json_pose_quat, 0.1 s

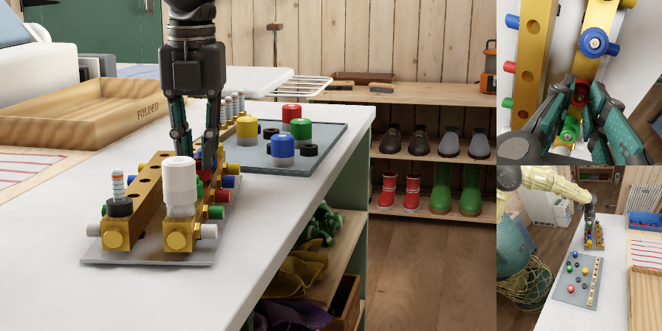R 689 231 93, -1 1 -100, -100 -2 1, 20. Camera 471 1144 350, 15 -95 -28, -99 -15 -2
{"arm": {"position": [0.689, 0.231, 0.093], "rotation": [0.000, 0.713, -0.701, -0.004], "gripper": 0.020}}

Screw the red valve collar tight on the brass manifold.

{"arm": {"position": [0.690, 0.231, 0.094], "rotation": [0.000, 0.717, -0.697, -0.005], "gripper": 0.030}}
